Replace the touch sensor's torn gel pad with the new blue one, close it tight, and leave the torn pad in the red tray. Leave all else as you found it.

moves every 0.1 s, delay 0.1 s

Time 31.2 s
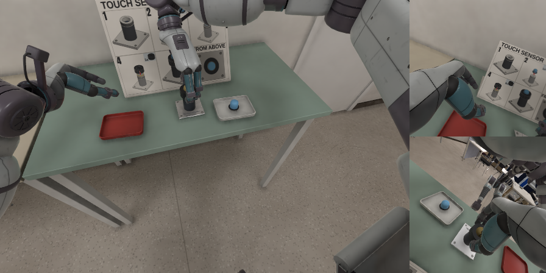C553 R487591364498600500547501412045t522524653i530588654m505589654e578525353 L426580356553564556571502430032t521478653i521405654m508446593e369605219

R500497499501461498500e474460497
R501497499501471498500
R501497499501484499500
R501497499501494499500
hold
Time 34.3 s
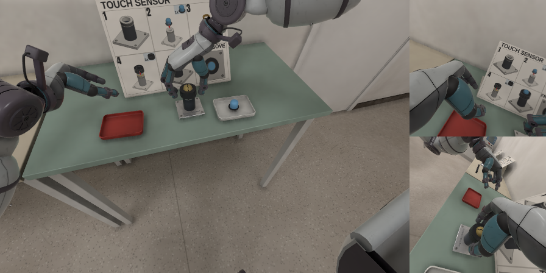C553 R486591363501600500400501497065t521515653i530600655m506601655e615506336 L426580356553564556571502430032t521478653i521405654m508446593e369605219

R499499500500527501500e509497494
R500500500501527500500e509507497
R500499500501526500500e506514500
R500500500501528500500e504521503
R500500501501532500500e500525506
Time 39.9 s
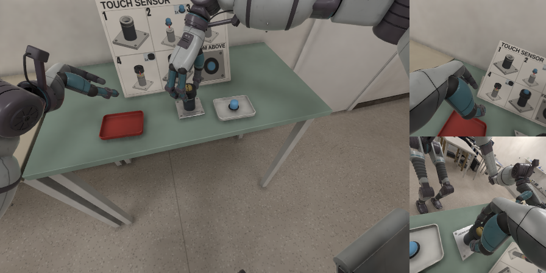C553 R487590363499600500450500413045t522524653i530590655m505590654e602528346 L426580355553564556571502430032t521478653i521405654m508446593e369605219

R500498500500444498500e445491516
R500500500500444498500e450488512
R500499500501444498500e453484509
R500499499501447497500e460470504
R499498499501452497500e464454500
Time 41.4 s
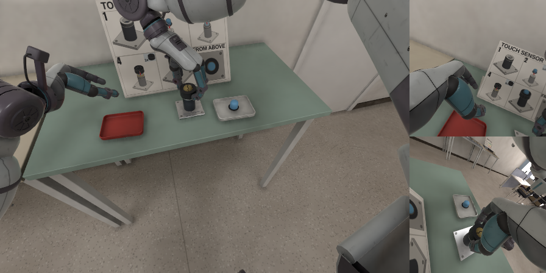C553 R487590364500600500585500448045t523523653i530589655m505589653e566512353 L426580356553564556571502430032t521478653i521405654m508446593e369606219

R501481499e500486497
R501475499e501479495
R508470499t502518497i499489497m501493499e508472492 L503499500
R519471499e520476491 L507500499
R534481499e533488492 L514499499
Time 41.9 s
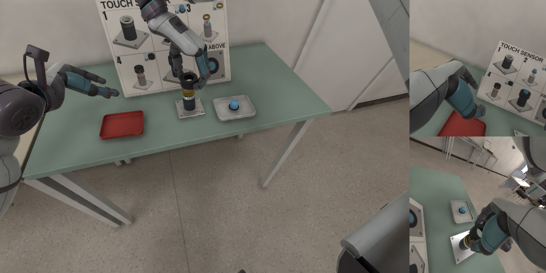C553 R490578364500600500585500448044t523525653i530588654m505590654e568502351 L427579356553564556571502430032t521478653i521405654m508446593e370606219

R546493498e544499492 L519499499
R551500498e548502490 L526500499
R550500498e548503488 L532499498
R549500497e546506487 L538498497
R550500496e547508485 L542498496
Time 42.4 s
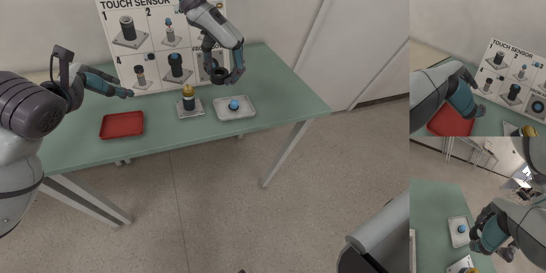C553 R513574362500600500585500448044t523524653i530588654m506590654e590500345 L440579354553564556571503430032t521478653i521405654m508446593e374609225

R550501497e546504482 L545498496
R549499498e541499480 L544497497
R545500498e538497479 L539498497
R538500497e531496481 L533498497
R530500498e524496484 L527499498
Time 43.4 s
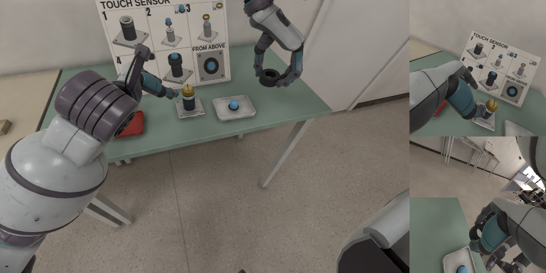C553 R547574360500600500585500448044t523524653i530588654m506590654e621501330 L470577352553564556571503430032t521478653i521405654m508446593e391615244

hold
hold
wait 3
L503502503
L508505507
L513508511
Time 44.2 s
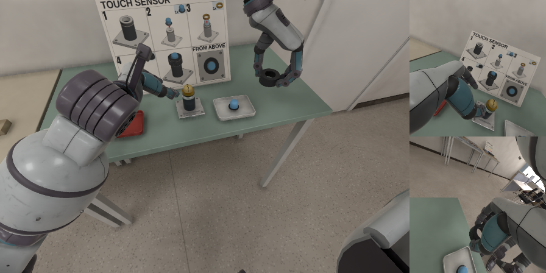C553 R547574360501600500585500448044t523524653i530588654m506590654e621501330 L471578352553564556571503430032t521478653i521405654m508446593e392615245

L516510514
L519511516e516503512
L520511517e516502512
L518509515e515502510
L514508512e512503508
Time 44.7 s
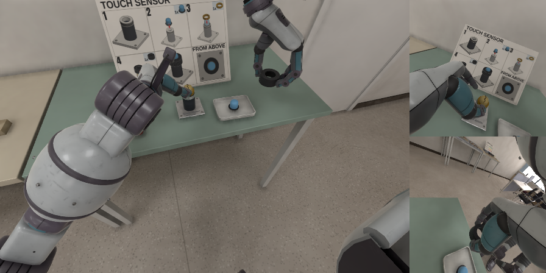C553 R547574360501600500585500448044t523524653i530588654m506590654e621501330 L480583360553564556571502430032t521478653i521405654m508446593e399617250

L508505507e507502505
L504503504
hold
R500500500
hold
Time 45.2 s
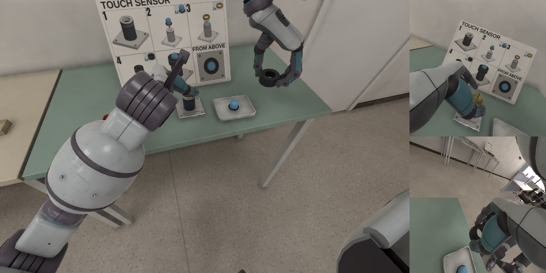C553 R547574360500600500585500448044t523524653i530588654m506590654e621501330 L484586364553564556571503430032t521478653i521405654m508446593e403618252

hold
L500501500t500496500i500502500
L500503500t500493500i500506500
Lt500490500i501509500
Lt500489500i501511500
Lt500491500i501510500
Lt500499500i500504500
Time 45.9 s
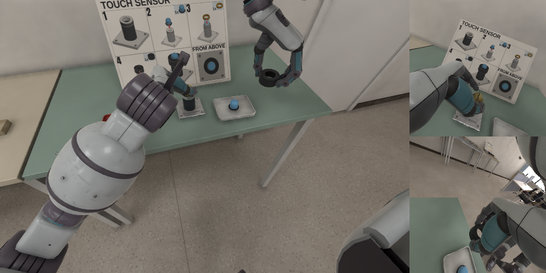C553 R547574360500600500585500448044t523524653i530588654m506590654e621501330 L484586364553564556571503430018t521468653i522414654m508446593e403618252

Rm501492498 Lt500499500i500502500m500500499
Lt501494499i501506499m500500496
Lt501492498i501508498
Lt500502500i500498500m500500502
Lt500499500i500501500m500500503
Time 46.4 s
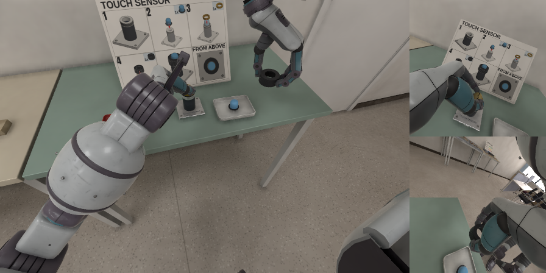C553 R547574360500600500585500448044t523524653i530587654m506590654e621501330 L484586364553564556571503430009t522463653i523421654m509446589e403618252

Lt500495499i500504499m500500499
Lt501492498i501508498m500500496
hold
L500499500t501493499m500500496
L500496500m500500496
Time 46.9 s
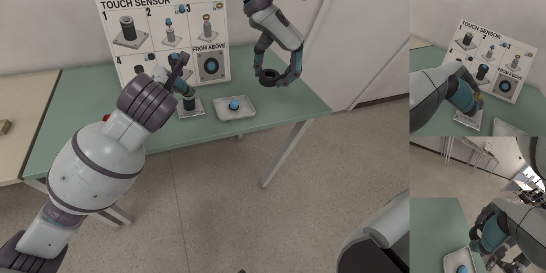C553 R547574360500600500585500448044t523524653i530587654m506589654e621501330 L484586364553564556571503430009t521463652i523421654m509446588e403618252

L500491500m500500496
L499483499i501507499m500500496
L495477498500499500500e497489511
L481480492500497500500t501492498m500500496e489490502
L466489485499494501500t501491498i501508498e482495489
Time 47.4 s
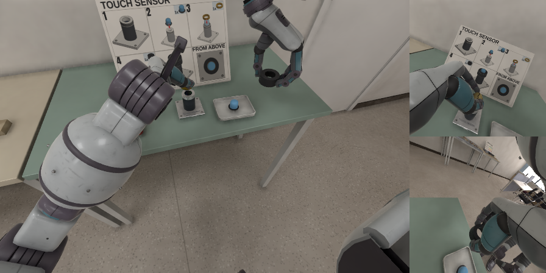C553 R547574360500600500585500448044t523524653i530587654m506589654e621501330 L482579363552564557572503431009t521463653i523421654m509446582e403616255

L455500480499492501500e477501476
L450507478500491500500m500499498e474504467
L450515478500491500500e474507459
L451519479500491500500e476507456
L451520478500490500500e478506454
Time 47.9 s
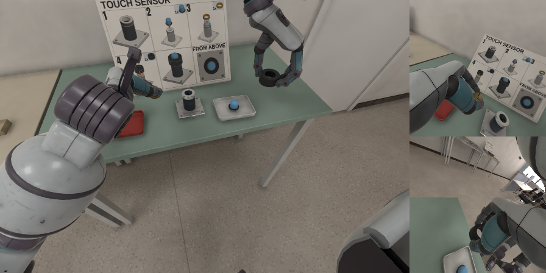C553 R547574360500600500585500448044t523524653i530587654m506589654e621501330 L458581352543564563582503442009t521462653i523421654m509445578e391616242

L451518478500491500500e479504454
L455516480500492500500e482502457
L462517483500492500500e486501462
L476520490e493503471
L490522496e498505479
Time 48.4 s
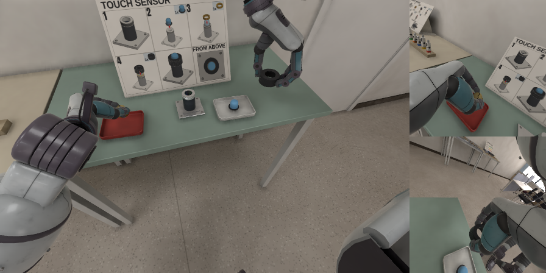C553 R547574360500600500585500448044t523524653i530587654m506589654e621501330 L434590343533564570589503455009t521462653i523421654m509445578e380618218

L498517499e501505488
L499510500e501502494
hold
hold
hold
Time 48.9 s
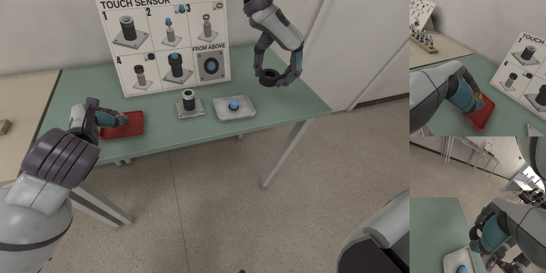C553 R547574360500600500585500448044t523524653i530587654m506589654e621501330 L433597342533564570589503455009t521462653i523421654m509445578e380620211

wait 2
L503498505
L505497510
L505499510
L503502507
L501502503
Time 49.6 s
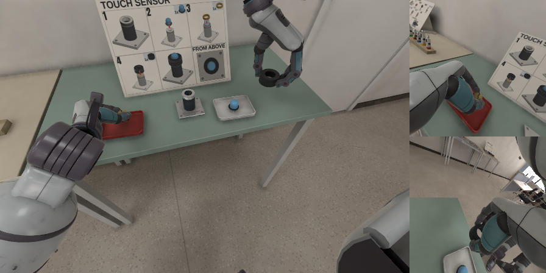C553 R547574360501600500585500448044t523524653i530587654m506589654e621501330 L434596345533564569589503455009t521462653i523421654m509445578e381620215

hold
hold
L500502500
L500504500
L500505500
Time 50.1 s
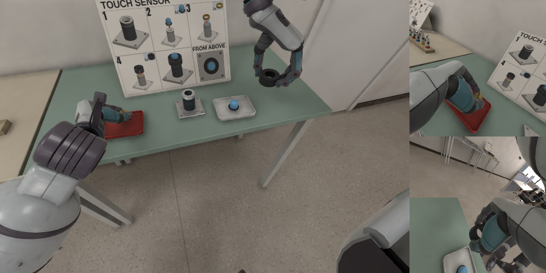C553 R547574360500600500585500448044t523524653i530587654m506589654e621501330 L435597346533564570589503455009t521462653i523421654m509445578e382621216

L500505500
L500506500
L500506500e499500497
L500505500e499499497
L500504500e500500498
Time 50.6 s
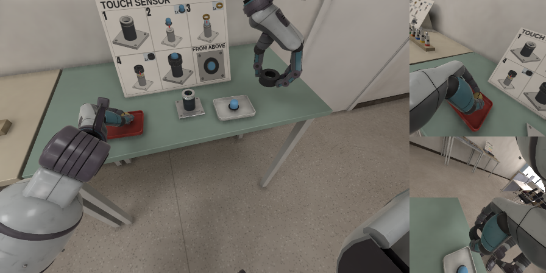C553 R547574360500600500585500448044t523524653i530587654m506589654e621501330 L435600346533564570589503455009t521462653i523421654m509445578e382622214

L500504500e501501498
L500504500e501501498
L500499500
hold
hold
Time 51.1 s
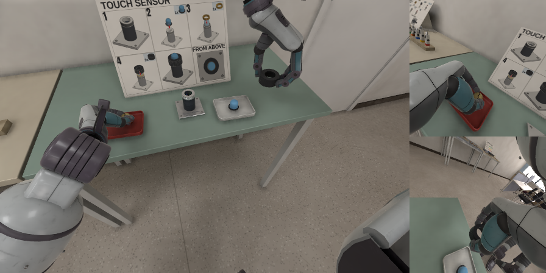C553 R547574360500600500585500448044t523524653i530587654m506589654e621501330 L435601346533564570589503455009t522462653i523421654m509445578e382622213

hold
L500500500
hold
Rt502518497i499491498m500492497 Lt500496499i501504499
L500500500500502500500t499500500i500501500
L499500500500503500500t500501500i500499500
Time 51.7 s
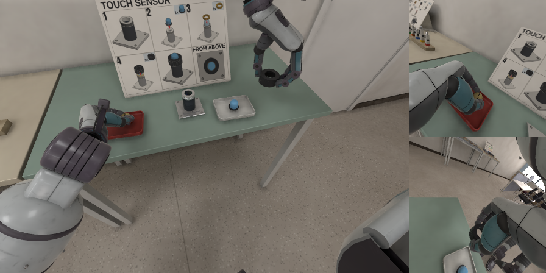C553 R547574360500600500585500448044t523524653i530588654m506589654e621501330 L435601346533564569589503455009t522463653i523421655m509445578e382622213

hold
L500500500500501500500t500501500i500499500
L500500500500501500500t500501500i500499500
L499498500t500506500i499495500m500500501
Rt500518497 L498495498t500509500i499491500m500501507
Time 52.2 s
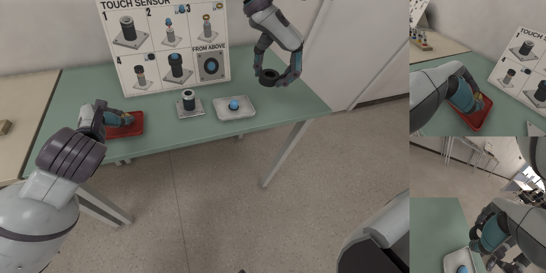C553 R547574360500600500585500448044t524524653i529588654m505589653e621501330 L435601346535564568588503452012t521465653i523419655m509445578e381621212

L497487494t500511500i498489500m500502509
L496478489t500509500i499491500m500502509e491491502
L505473490500502500500m500500507e492490510
L523473495499505501500m500499505e500493523
L542479502499507501500e512498537
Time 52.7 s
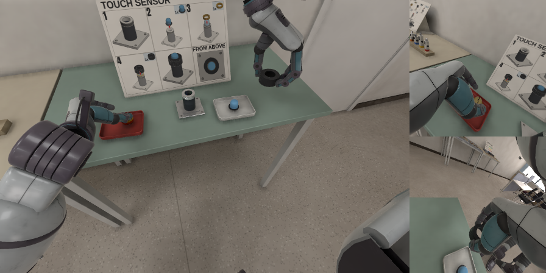C553 R547574360501600500585500448044t524524653i529588654m505589653e621501330 L436591342537564568587503451031t521477653i522406655m509446590e378618214

L556487509498509501500m500499502e521502545
Rt499518497 L562490513498510501500e527503549
L562483514499511501500e528498550
L561479514500512500500e527494549
L560478513500513499500e527492547
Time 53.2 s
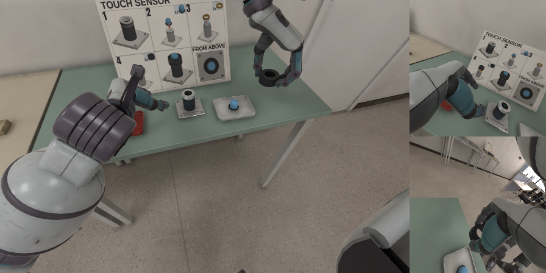C553 R547574360501600500585500448044t523524653i529587654m505589653e621501330 L466583347546566559577503436032t521478653i522406655m509445593e389618237

L560489513500513499500e528496538
L559506513501512499500e528504524
L556520512501511499500e526510511
L550526511501510498500e523513503
L539526509502509498500e517512498
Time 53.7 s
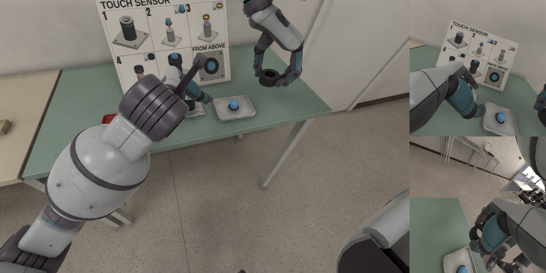C553 R547574360501600500585500448044t523524653i529587654m505589653e621501330 L498584353558566548562503421032t521478653i522406655m509445593e404617254

L526526505501506498500e510512493
L513523502501503499500
L504516501
L500508500
L499503500
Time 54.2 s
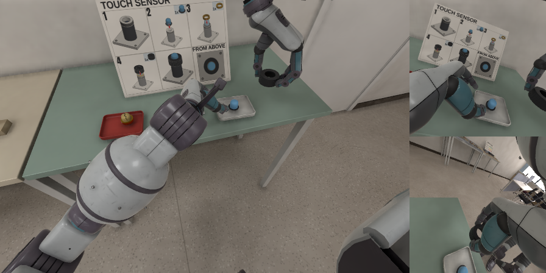C553 R547574360500600500585500448044t523524653i529587654m505589653e621501330 L508594355562564545556503417032t521478653i522406655m509445593e410622252

hold
hold
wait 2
L506503503
L513506507
L521510511e516502510
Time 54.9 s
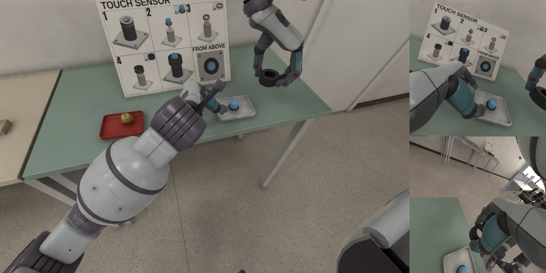C553 R547574360500600500585500448044t523524653i529587654m505589653e621501330 L508595356563564545556503417032t521478653i522406655m509445593e410623252

L525512514e520502512
L524512513e520503510
L520509510e518502507
L513506506e511501505
L507503504
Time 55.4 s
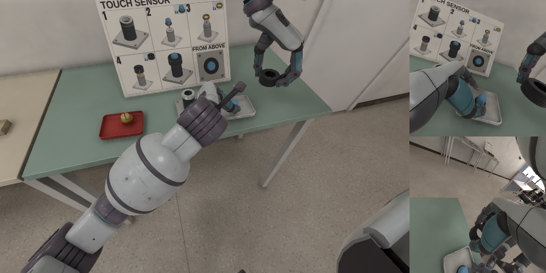C553 R547574360501600500585500448044t523524653i529587654m505589653e621501330 L520601362563564544556503417032t521478653i522406655m509445593e420624256

hold
hold
hold
Rt499518497i500491499
hold
hold
